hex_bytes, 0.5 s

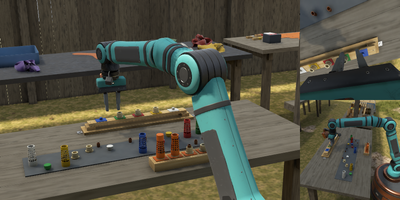R -165 529 1626, 0 100 1, -97 0 -24, 34. Camera 634, -1 30 96, 100 3 0

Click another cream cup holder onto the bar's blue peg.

CECB5D912800800801B17
